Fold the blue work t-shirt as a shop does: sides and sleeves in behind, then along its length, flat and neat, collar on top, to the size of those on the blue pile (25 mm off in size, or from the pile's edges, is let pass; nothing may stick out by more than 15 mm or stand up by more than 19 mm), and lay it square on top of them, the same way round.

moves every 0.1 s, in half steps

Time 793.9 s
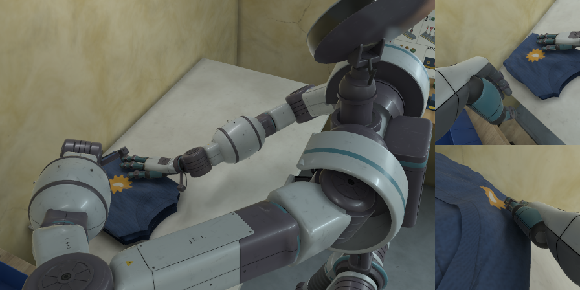C541 R438794536467592520414462533034t573628592i537675622m506688628e579731569 L417726449511598487562483424028t521466653i530418655m506418655e451639326

R512478492t499500500i500502498m500502498e505488509
R530490480502500501500e516494509
R545496468502498501500
R557502457
R556500458499498502500
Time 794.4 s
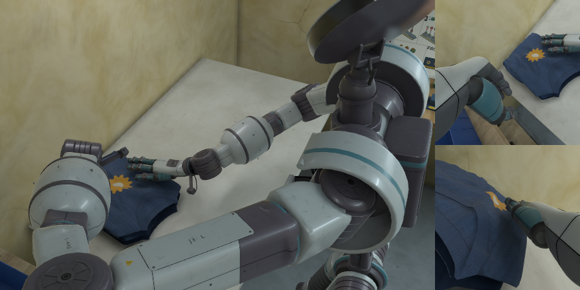C541 R447792529466592520414461532035t572628592i538677620m506690626e584730571 L417726449511598487562483424028t521466653i530418655m506418655e451639327

R547502466
R529508478
R512520489e504506495
R503532497e500506494
R500534500e498508493
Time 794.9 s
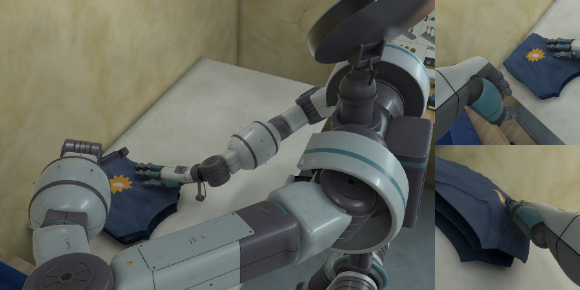C541 R452796525465592520414460532035t572628592i538677620m506690626e588732570 L417726449511598487562483424028t521466653i530418655m506418655e451639326

R500524500
R503514500502500501500
hold
hold
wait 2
R499504502
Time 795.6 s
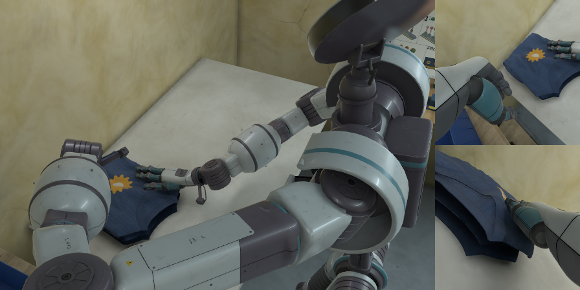C541 R452798525465591520414460532035t572628592i538677620m506690626e589733568 L417726449511598487562483424028t521466653i530418655m506418655e451639326

R500506500
R500510500
R500510500
R500512500t501500500
R500512500
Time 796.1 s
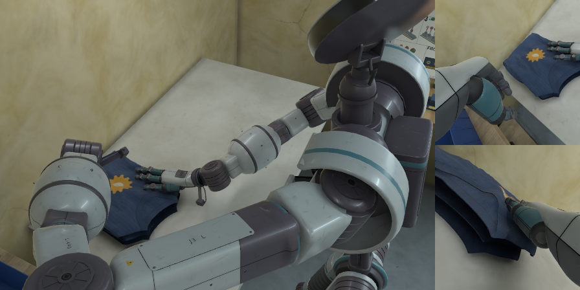C541 R452800525464591520414459532036t572628592i537677619m506690625e589734568 L417726449511598487562483424028t521466653i530418655m506418655e451639327

R500512500m500499501
R500514500
R500516500
R500518500m500498502
R500518500
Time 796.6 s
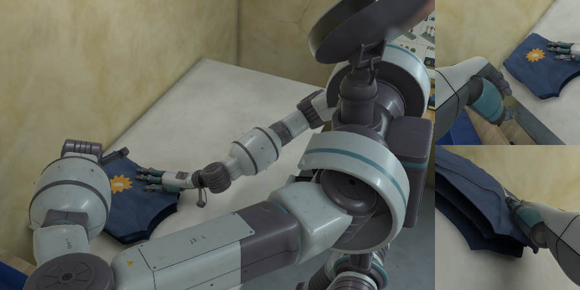C541 R452801525463591520415458532035t572629590i537679618m506691624e589735567 L417726449511598487562483424028t521466653i530418655m506418655e451639327

R500500500500500497500i501498502
Rm500497503
Rt500499503m500497503
Rt500499502i500498502
hold
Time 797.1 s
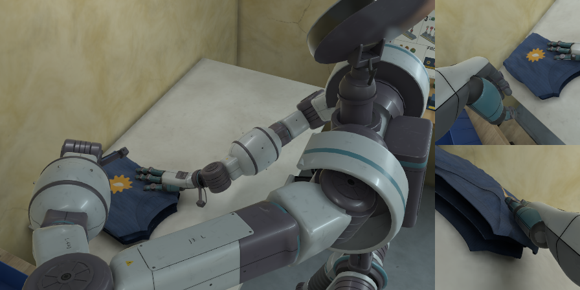C541 R452801525463591520415458532035t573628591i538677619m506689626e590735567 L417726449511598487562483424028t521466653i530418655m506418655e451639327

Rt500499502
Rt501499502m500499502
Rt502498501
hold
Rt500499501
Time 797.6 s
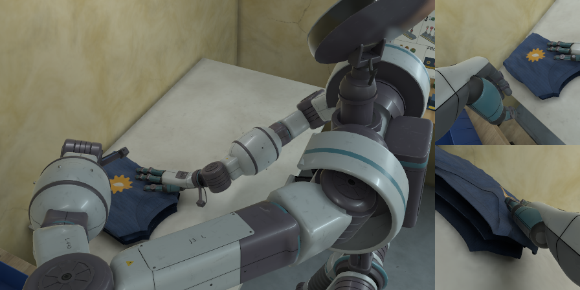C541 R452801525463591520415458532035t573628592i538677619m506689626e590735567 L417726449511598487562483424028t521466653i530418655m506418655e451639327

hold
R500500500501498496500t500500501
R500490500t500500501
R500478500
R501464498
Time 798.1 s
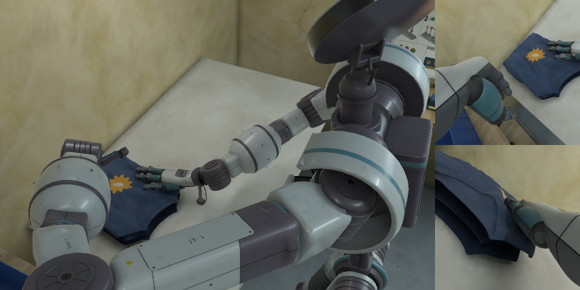C541 R452798525464591520414459532035t573627593i538676620m506689627e589734568 L417726449511598487562483424028t521466653i530418655m506418655e451639327

R497458497i500501500m499500500
R494468492t499501499i500501499m500501499e485488508
R483482480t501500499
R467492459i500502498
R452498442i500503496m500500499
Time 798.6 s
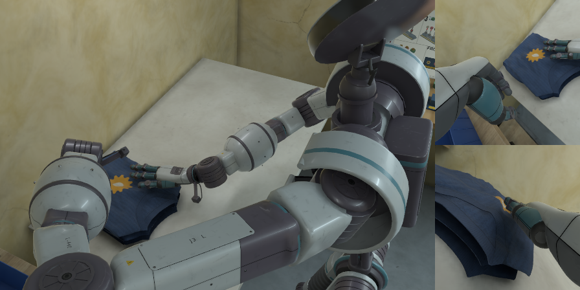C541 R448792519464591520414460531035t574627592i538676622m506689626e585734568 L417726449511598487562483424028t521466653i530418655m506418655e451639326

R446498431t499501500i500503496e434530455
R448498435501500498500i500502497e435524456
R455498444i500502498e446518462
R471506463t501500500i500503496e465516470
R486518483t499500500e486512483
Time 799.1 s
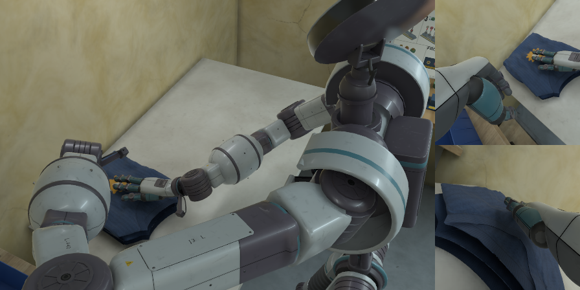C541 R437792506465592521414460531036t574627592i537677620m506689626e571740558 L417726449511598487562483424028t521466653i530418655m506418655e451639327

R495528496i500502497e499510489
R500530500i500499500e505508491
R501526498t498501500i500499500e505506494
R502516501t497501500i500499501
Rt499500500
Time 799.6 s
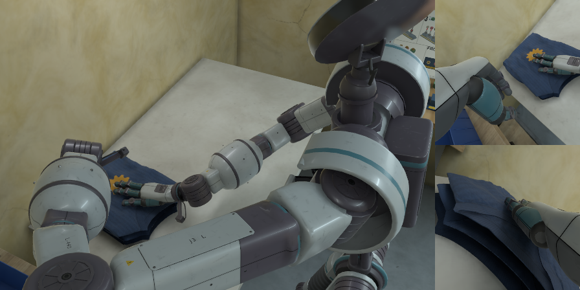C541 R437798506465591520414460531035t572628592i537677619m506689626e571741556 L417726449511598487562483424028t521466653i530418655m506418655e451639327

hold
Rt501500500
hold
hold
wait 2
R500504500
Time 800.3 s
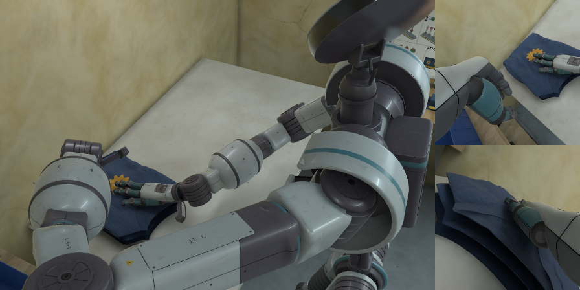C541 R437798506465591520414460531035t573628592i537677619m506689626e571741556 L417726449511598487562483424028t521466653i530418655m506418655e451639327

R500508500t501500500
R501510498
R500510500
R500510500t497501500
R500512500t495502500
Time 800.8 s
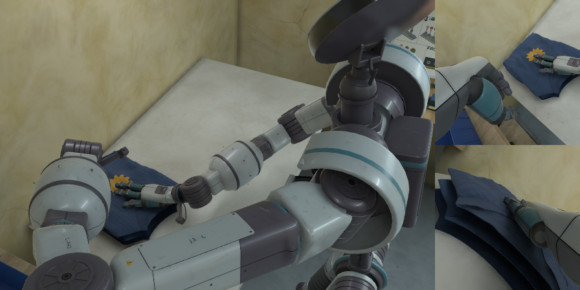C541 R437800506465591520414460531036t574628591i537678619m506689625e571742555 L417726449511598487562483424028t521466653i530418655m506418655e451639327

R500512500
R500512500t500500501
R500512500t500499500m500500501
R500514500t500499501i501498502
R500516500i501498503m500499502
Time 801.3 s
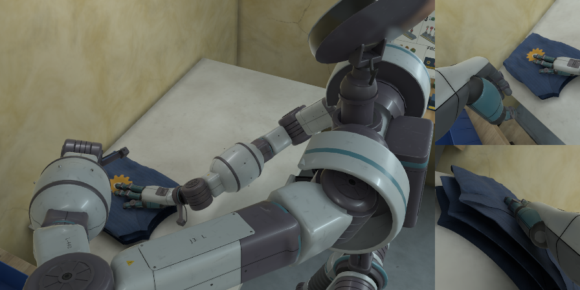C541 R437802506463591520415458531037t574628591i538679617m506691624e572743554 L417726449511598487562483424028t521466653i530418655m506418655e451639327

R500518500m500498503
R500500500501500498500i500497505
R499498502500500497500i500495505m500497503
Ri500495505
Rt499499501
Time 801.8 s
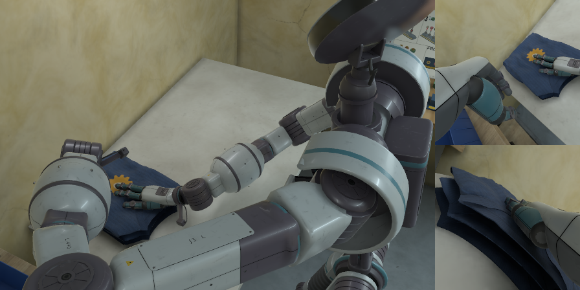C541 R437801506462590520415458531035t572628592i537677619m506689626e573743554 L417726449511598487562483424028t521466653i530418655m506418655e451639327

Rt499499501 L500500500
hold
Rm501499502
R500500500500500494500t498501501i501497504
R502490501
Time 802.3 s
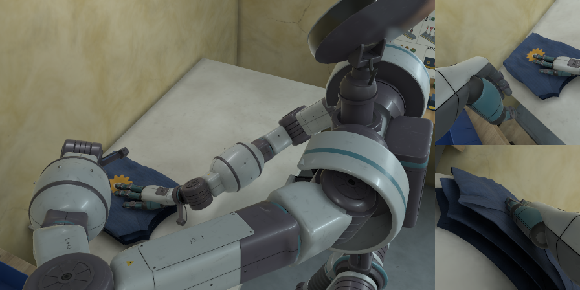C541 R437801506463591520415459531035t572628592i538677620m506690626e572743554 L417726449511598487562483424028t521466653i530418655m506418655e451639327

R502474501t499501501
R500458500m500499500
R500448500t501500500i500499501m500501499e491482516
R504460501t501500499i499502498e496482517
R513478506501498498500t501500499i499503497
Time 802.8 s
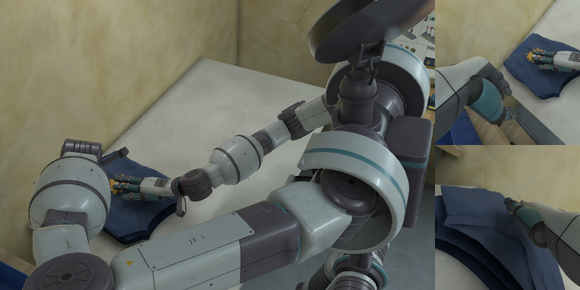C541 R437791506464591520414460531035t573628592i538676622m507690626e572740557 L417726449511598487562483424028t521466653i530418655m506418655e451639326

R529492506t501500499
R542494512502496501500t500500499
R557496516502496501500t499500500i500500499
R570498519502496501500
R580498523502496501500e570476538
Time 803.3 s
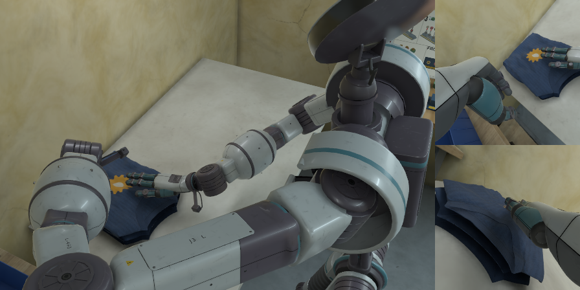C541 R450790510463591520413458528035t572628592i537677619m507690626e582738563 L417726449511598487562483424028t521466653i530418655m506418655e451639326

R587500524502496501500e577470542
R592500528500496500500e582466543
R596502529500496500500e587464539
R598502530500496500500e588458538
R595500527502496501500e585454535
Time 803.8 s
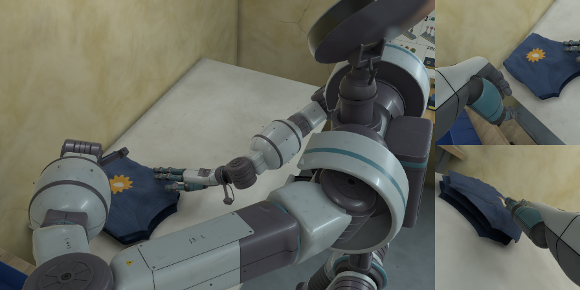C541 R474789517461590519413457524035t572628592i537677619m507690626e603729573 L417726449511599487562483424028t521466653i530418655m506418655e451639326

R593500526502496501500
R590502523501496498500
R583502523501496498500
R576506522500496500500
R573510519502496501500
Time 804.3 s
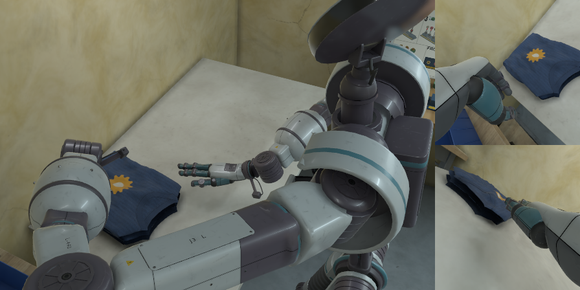C541 R495790522460590519412456520035t572628592i537677619m507690626e622718579 L417726449511598487562483424028t521466653i530418655m506418655e451639326

R571514521503496500500e551454517
R573516519501494498500e548450517
R574520521500496500500e548450514
R573524519500496500500
R570524519502496501500
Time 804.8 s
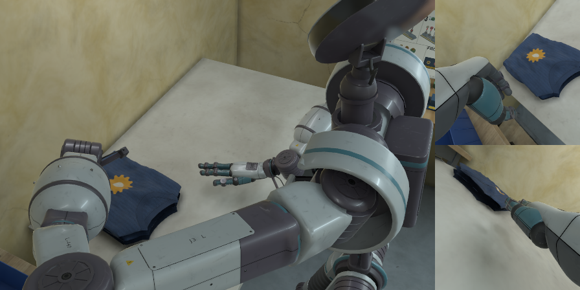C541 R513794527458589518412455516035t572628592i537677619m507690626e634706582 L417726449511599487562483424028t521466653i530418655m506418655e451639327

R562524516
R551520514500498500500
R538514511501498498500
R526510506501498498500
R513506503
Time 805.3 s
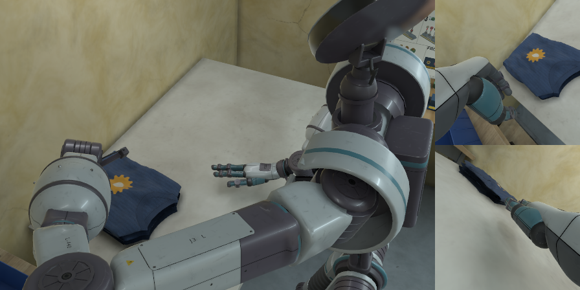C541 R523798530458589518412455514035t572628592i537677619m507690626e641699583 L417726449511598487562483424028t521466653i530418655m506418655e451639327

hold
hold
hold
L495506503500498500500t500502500i500498500m500498500
L489512509502496501500t500505500i500495500m500495500
L483520514502494501500t500509500i500492500m500491500
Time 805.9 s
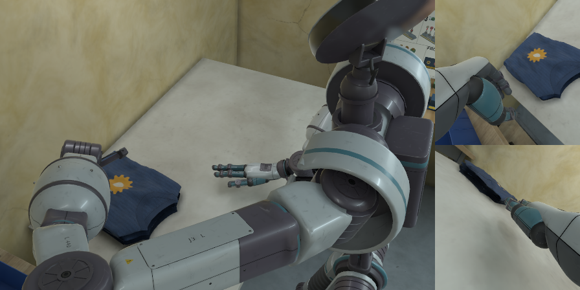C541 R524798530458589518412455514035t572628592i537677619m507690626e641699583 L415727450511599487564483425034t521469653i530415655m506415655e450639327

L476526519503494503500t500511500i500490500m500489500
L469532524503490503500t500511500i500489500m500489500
L464540527502488504500t500510500i500489500m500490500
L463540529503488505500i500493500
L463542529503488505500e482516537
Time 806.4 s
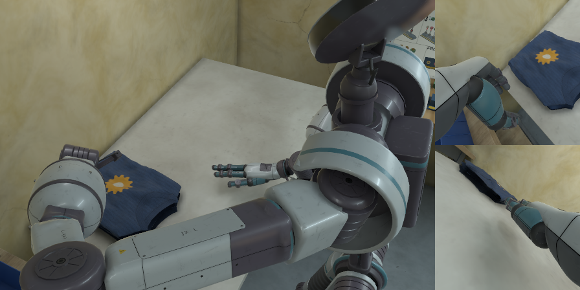C541 R524798530458589518412455514035t572628592i537677619m507690626e641699583 L407736457510599490570486430063t521483654i530400655m506400655e446643335

L464542530505488504500e482516537
L464542530505488504500e482520540
L466546529503488505500e483526536
L466542529503488505500e486526535
L468546528503488505500e486528538
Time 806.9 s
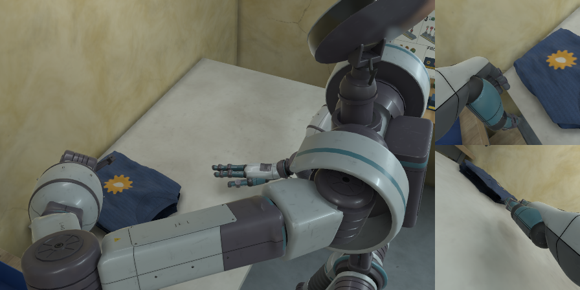C541 R524798530458589518412455514035t572628592i537677619m507690626e641699583 L398747464508600494578490438064t521484654i530400655m506399655e442648345

L466544529503488505500e488528537
L467544530503488505500e486530538
L467546530505488504500e488532539
L466544531503490505500e489530541
L463544532503490505500e490530543
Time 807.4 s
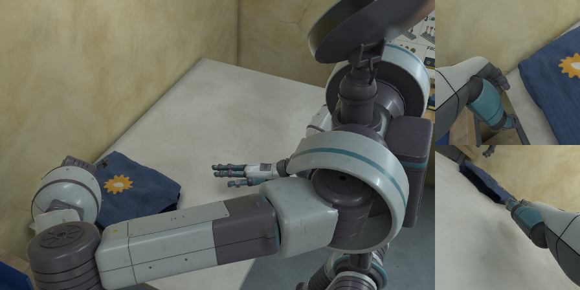C541 R524798530458589518412455514035t572628592i537677619m507690626e641699583 L390758472504600497584495445064t521484654i530400655m506399655e439656355

L462546533503492505500e490532549
L460546535502492504500
L462542533502492504500
L470550530502492504500
L481554523503492505500
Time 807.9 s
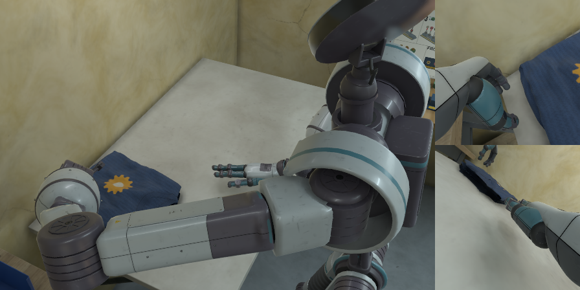C541 R524798530458589518412455514035t572628592i537677619m507690626e641699583 L381769480503600499587497451064t521484654i530400655m506399655e437664367

L487550518503492505500
L497548513e501530524
L501544508e500522521
L503534505
L502526501
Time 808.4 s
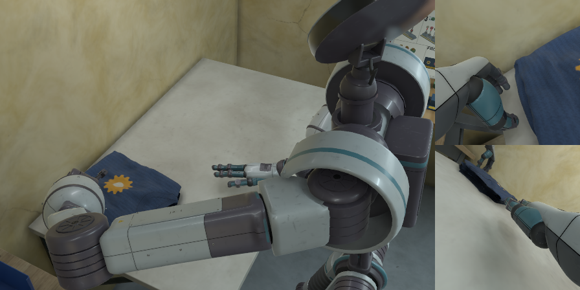C541 R524798530458589518412455514035t572628592i537677619m507690626e641699583 L380780483501600500589500454064t521484654i530400655m506399655e437671373

L501516498
hold
hold
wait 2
L502500501
hold
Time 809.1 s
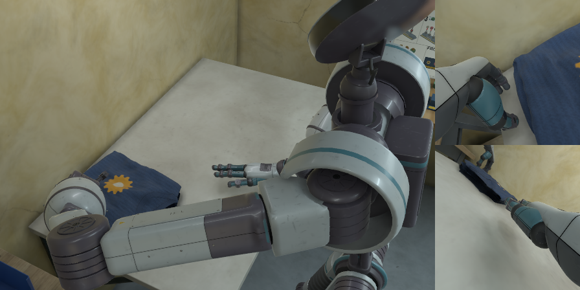C541 R524798530458589518412455514035t572628592i537677619m507690626e641699583 L380782483500600500589500454064t521484654i530400655m506399655e437673373

L502500504
L503500505
L505500507
L505500507
L506500508
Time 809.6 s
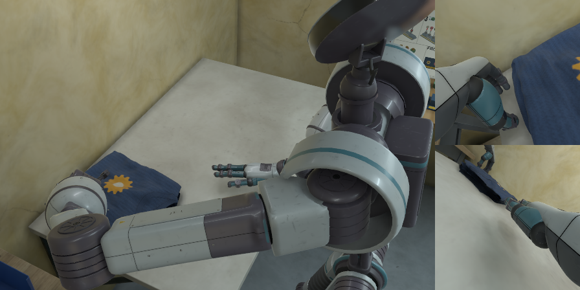C541 R524798530458589518412455514035t572628592i537677619m507690626e641699583 L381782484500600500589500454064t521484654i530400655m506399655e437673374

L506500508
L506500508
L506500508
L508500509
L505500509
